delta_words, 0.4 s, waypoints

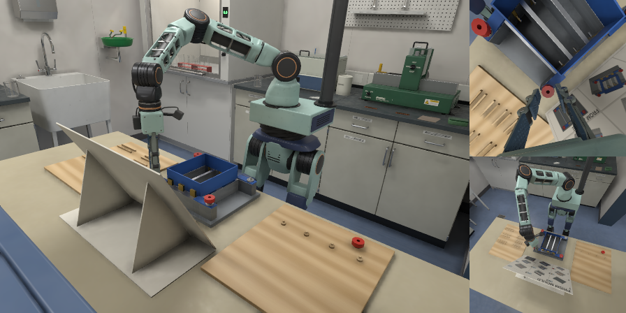R -236 429 886, 0 100 -1, 35 -1 -94, 39. Base. Camera 521, 1 40 92, 100 -3 0

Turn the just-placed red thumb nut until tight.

R right 0 cw 6 close 21 B500500500
